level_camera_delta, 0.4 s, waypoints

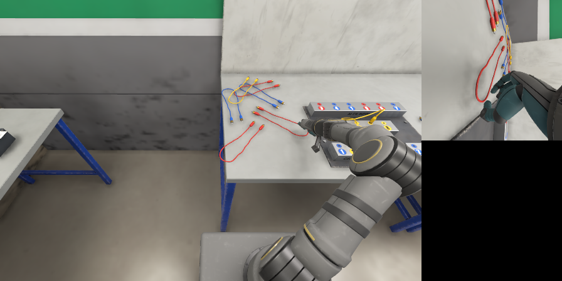R 430 622 578, 48 81 34, -57 0 82, 11, tips 14 23 91, 15 56 92, 5 37 62. Base. Head 0 50. Camera 651, 0 77 64, 100 0 0

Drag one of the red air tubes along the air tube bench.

R507528504500500500494t500505500i500495500m500499500 B500500500
